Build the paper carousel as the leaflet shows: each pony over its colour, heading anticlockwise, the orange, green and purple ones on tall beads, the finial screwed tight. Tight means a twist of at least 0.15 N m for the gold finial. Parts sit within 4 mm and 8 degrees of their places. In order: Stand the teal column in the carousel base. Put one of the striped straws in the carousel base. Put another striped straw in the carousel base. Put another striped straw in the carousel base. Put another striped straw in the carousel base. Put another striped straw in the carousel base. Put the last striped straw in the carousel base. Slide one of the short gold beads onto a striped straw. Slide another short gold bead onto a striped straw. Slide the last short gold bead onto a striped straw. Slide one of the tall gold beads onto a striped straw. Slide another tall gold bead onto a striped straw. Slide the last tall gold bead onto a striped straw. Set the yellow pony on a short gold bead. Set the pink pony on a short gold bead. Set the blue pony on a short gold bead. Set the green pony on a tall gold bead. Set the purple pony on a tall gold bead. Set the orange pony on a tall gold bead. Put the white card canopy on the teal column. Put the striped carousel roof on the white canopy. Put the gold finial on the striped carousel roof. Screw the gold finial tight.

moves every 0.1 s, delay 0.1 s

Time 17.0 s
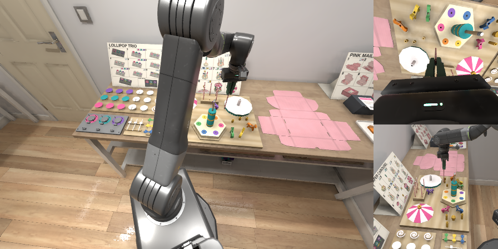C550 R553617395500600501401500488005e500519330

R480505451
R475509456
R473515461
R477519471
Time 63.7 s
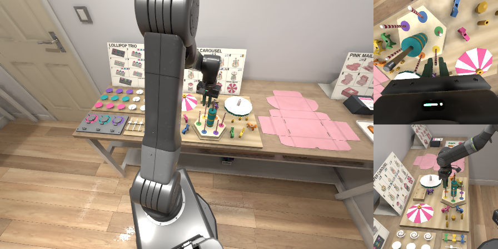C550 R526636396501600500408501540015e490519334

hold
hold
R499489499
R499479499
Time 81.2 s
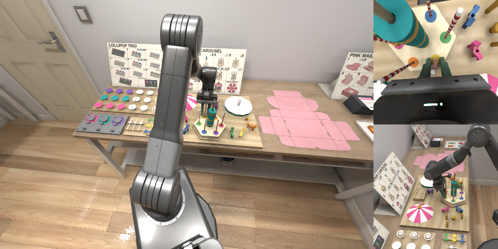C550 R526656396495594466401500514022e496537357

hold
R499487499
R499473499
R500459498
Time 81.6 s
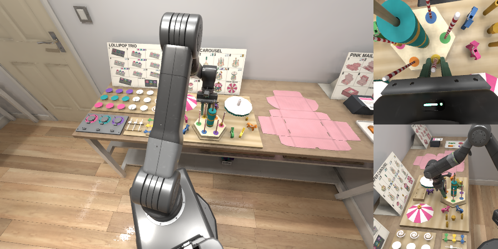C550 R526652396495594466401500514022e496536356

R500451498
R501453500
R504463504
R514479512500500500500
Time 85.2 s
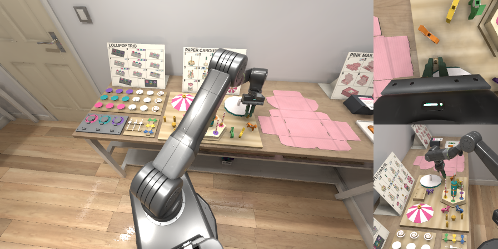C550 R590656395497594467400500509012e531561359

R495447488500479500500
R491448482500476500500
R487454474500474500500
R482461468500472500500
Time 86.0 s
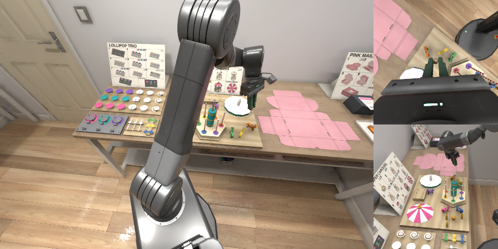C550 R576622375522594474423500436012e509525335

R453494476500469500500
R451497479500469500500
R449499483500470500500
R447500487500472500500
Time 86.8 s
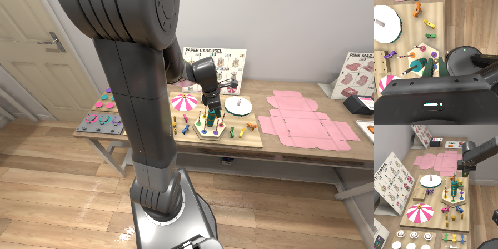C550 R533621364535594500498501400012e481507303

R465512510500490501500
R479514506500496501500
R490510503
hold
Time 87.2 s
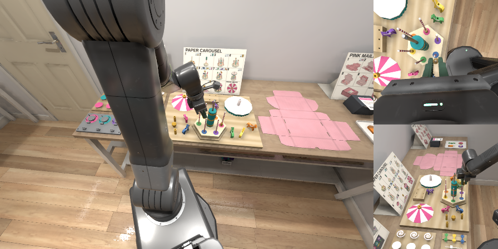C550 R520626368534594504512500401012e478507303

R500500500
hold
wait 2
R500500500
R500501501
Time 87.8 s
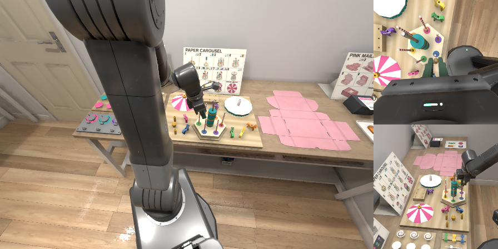C550 R520626368534594504512500401012e478507304

hold
hold
hold
hold
R502499500
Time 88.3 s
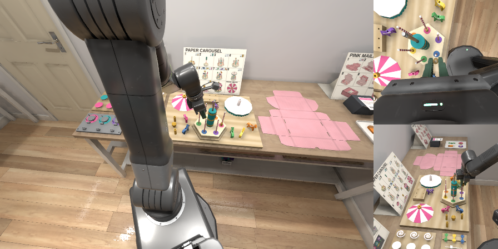C550 R520626368534594504511500401012e478507304

R504500500
R504501500
R504501500
R504501500
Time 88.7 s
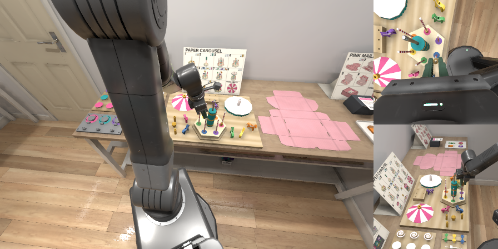C550 R521627369534594504511500401012e478507305

R504502500
R502503500
R501504500
R500504500
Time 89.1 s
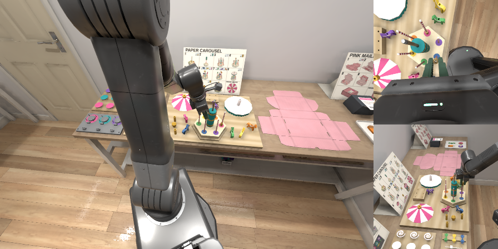C550 R523628369534594504511500401012e479508306

R500505499
R500505499
R500504500
hold
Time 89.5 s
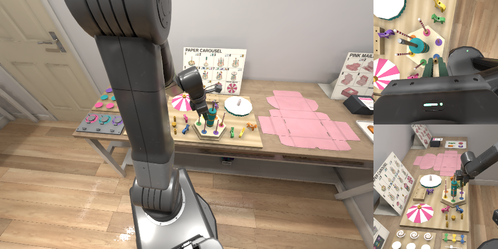C550 R523630369534594504511500401012e480508308

hold
R499500499
hold
R499501499
R500508499
R500517500
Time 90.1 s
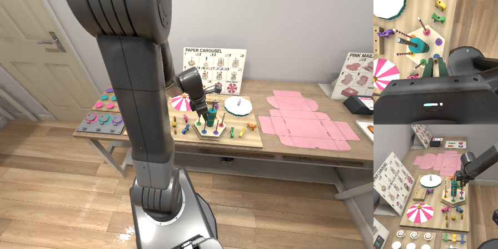C550 R523631369534594504511500401012e480508309

R500526500
R499530500
R499531499
R499531499
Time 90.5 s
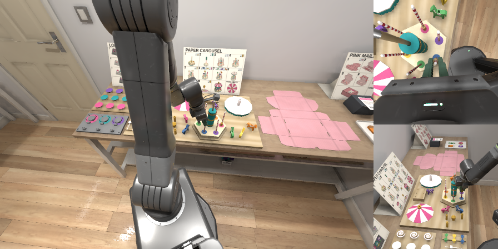C550 R523643369534594504511500401012e481511318

R500528499
R500523500
R499516499
R499510499500500500510
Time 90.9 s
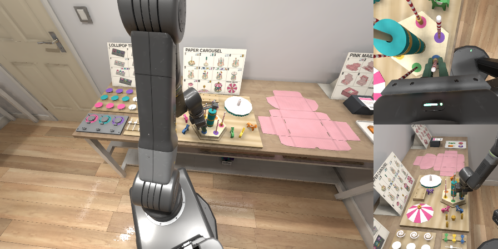C550 R523654369534594504511500401012e485516331

R499505499
hold
hold
hold
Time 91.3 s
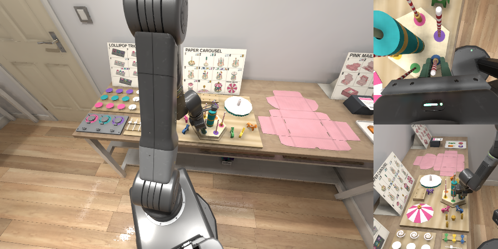C550 R523656369534594504511500401022e486518334

hold
hold
hold
R500489500
R499478500500501501500
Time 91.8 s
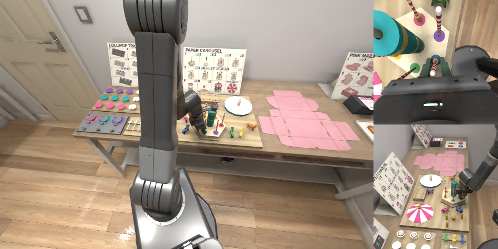C550 R523656369534594504511500401022e486518334

R490471500500505503500
R479472499500510506504
R465479500500514510500
R454488501500517512500
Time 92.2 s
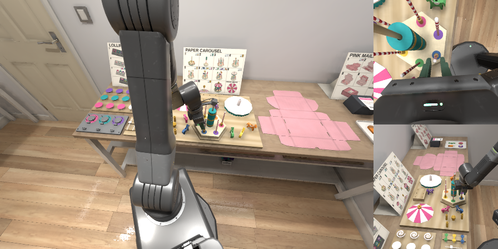C550 R519645369530595502504501400022e481513323

R447496503501520513500
R446503503501521514500
R448509503502518513500
R454513503503515511500
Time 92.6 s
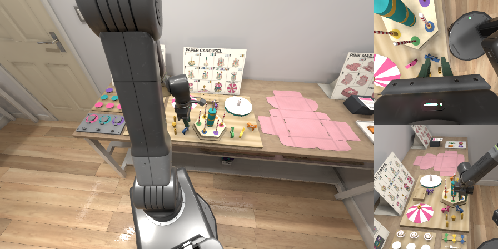C550 R498643370512599498476501403026e475511319

R468516502502510507500
R483517501501506504500
R493511500
hold
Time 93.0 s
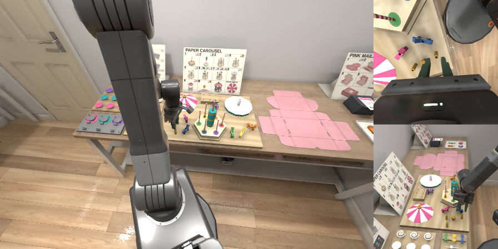C550 R484649372501600500461500408026e472513323

R500500499
hold
R500501499
R500509499
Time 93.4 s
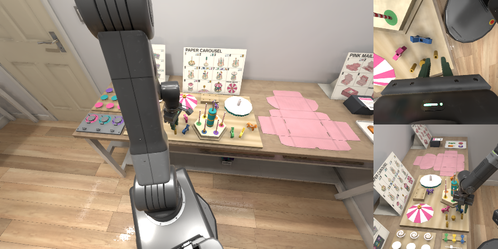C550 R483650372500600500461500408026e472513324

R500517499
R500519500
R500515500
R500508499
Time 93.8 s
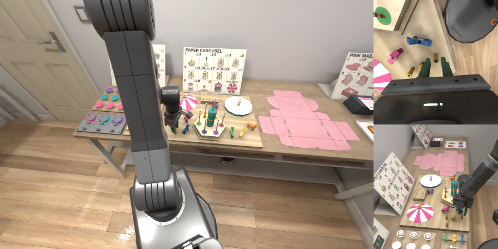C550 R483657372500600500461500408026e471516330

hold
hold
R500499499500500500483
hold
hold
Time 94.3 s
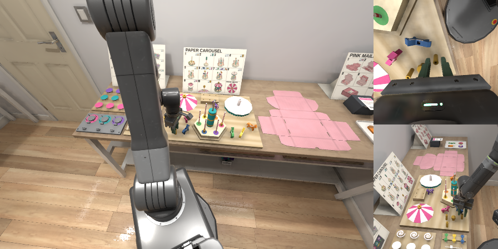C550 R483658371500600500461500408026e471517332

hold
R500498500
R500490500
R501479500
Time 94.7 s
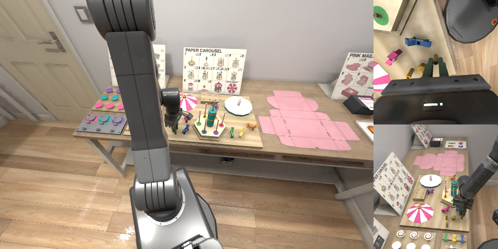C550 R483658371500600500461500408013e471517332

R505466501
R509458502
R515456505
R522458508
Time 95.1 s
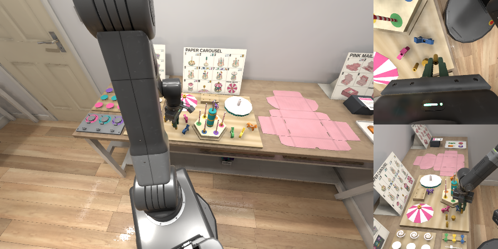C550 R485645372500600500461500408013e473511319

R528462511
R532465513
R535469515
R537473515
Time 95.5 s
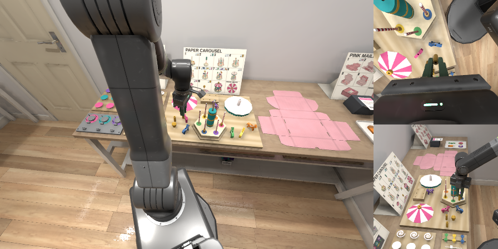C550 R497628377500600500461500408013e477509310

R535479514
R530486512
R521497508
R512506505
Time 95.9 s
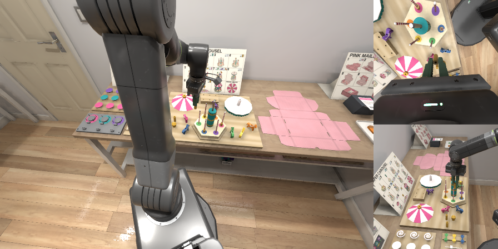C550 R512619383500600500461500408013e481509312

R505506502
hold
hold
hold
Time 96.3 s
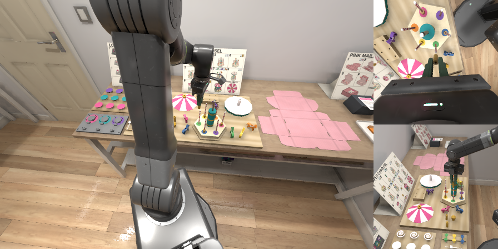C550 R515621384500600500461500408013e483510315

hold
R499500499
hold
R499499498
hold
R499499499
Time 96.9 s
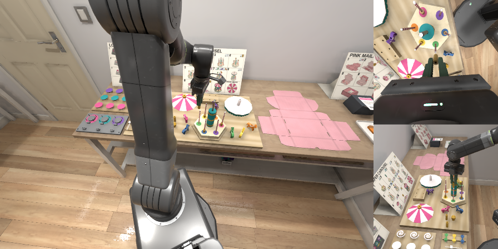C550 R515621384500600500461500408013e483510314

hold
hold
R501501498
R503502498
R504502498
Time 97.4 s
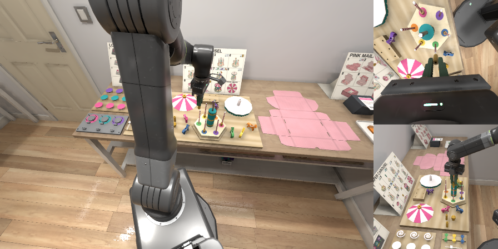C550 R515621384500600500461500408013e483510314

R503503498
R501504498
R500505498
R500505499
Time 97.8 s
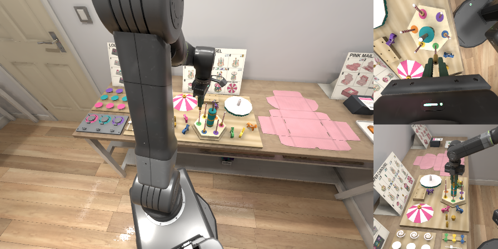C550 R516623383500600500461500408013e483510315

R500505499
R500504499
R500504499
hold
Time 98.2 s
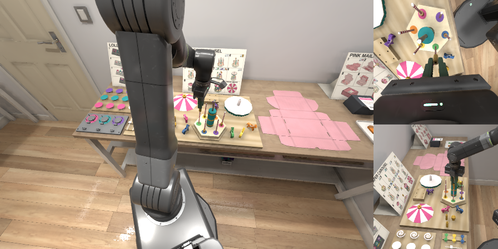C550 R517625383500600500461500408013e484511316

R499501500
hold
hold
R500508499
R499517499
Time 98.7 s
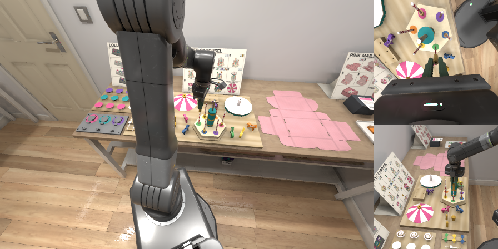C550 R517626383500600500461500408013e484511317

R499525499
R499530499
R500532500
R500531500
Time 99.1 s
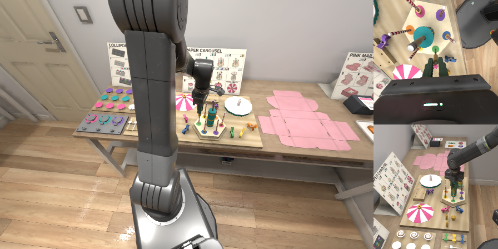C550 R517636383500600500461500408013e485513324

R499527499
R499523499
R499516499
R500510499500500500514
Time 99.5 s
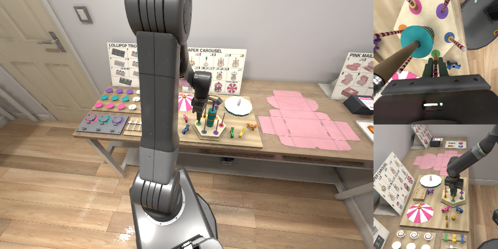C550 R517648383500600500461500408013e487518332

R500504499500500500510
hold
R499499499
hold
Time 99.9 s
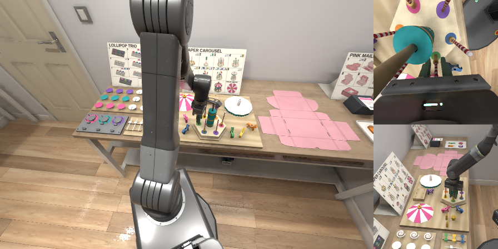C550 R517651383500600500461500408027e488519335

hold
hold
hold
hold
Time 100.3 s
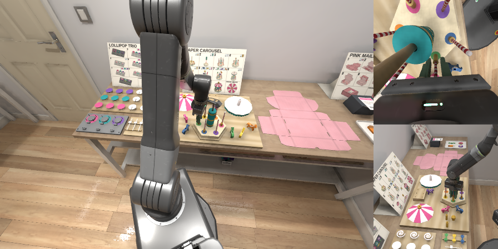C550 R517651383500600500461500408023e488519335

R500487499
R500473499
R499459499
R499451499500501500504
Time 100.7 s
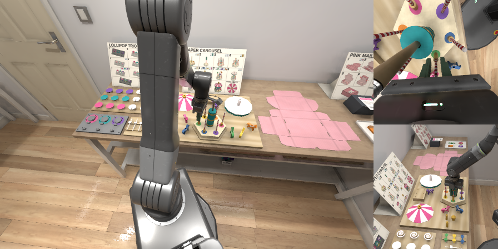C550 R517645383500600500461500408023e487517330

R497451499500503500500
R493459501500507500500
R482476505500512500500
R471493509500518500500
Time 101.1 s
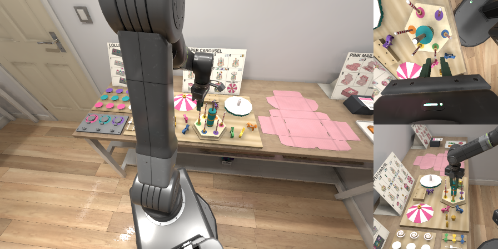C550 R515626384500600500456500410023e483511317

R462510512500527500500
R457522514500534501500
R457528514500537501500
R459531513500538500500
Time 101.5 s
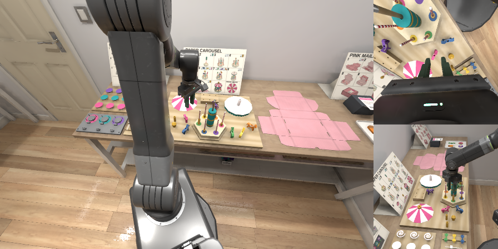C550 R501628389500600500426500433027e479512320

R462535511500535500500
R467538510501530501500
R478534507501521501500
R488525503501511501500
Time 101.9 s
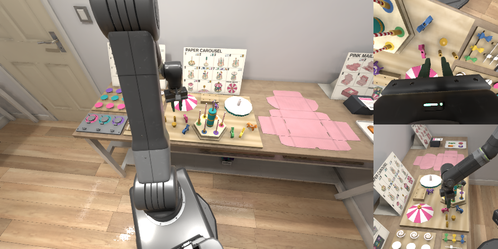C550 R485643394500600500402500478027e472517332

R496513500
R499504499500501500500
hold
R500499499
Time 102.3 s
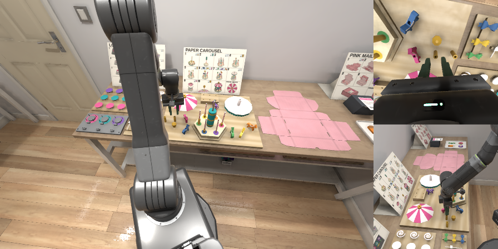C550 R481650395500600500401500488027e471520338

hold
hold
hold
R501499499
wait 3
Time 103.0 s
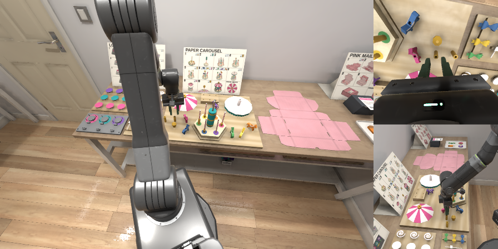C550 R482650395500600500401500488027e471520338

R500509498
R500518498
R499519499
R499514500
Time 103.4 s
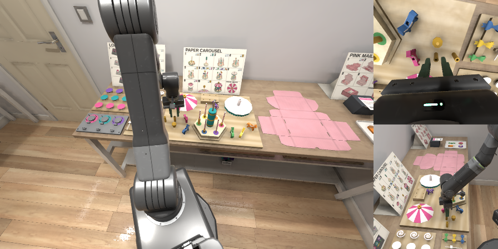C550 R482655395500600500401500488027e471522340

R500508499
hold
hold
R500499499500500500483
hold
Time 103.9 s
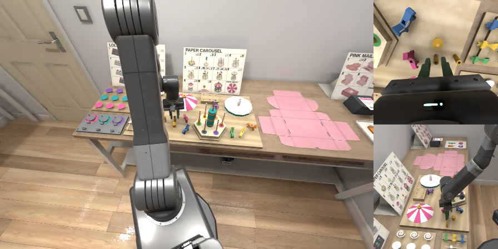C550 R482658395500600500401500488027e470524344

hold
hold
R500497499
R500487499
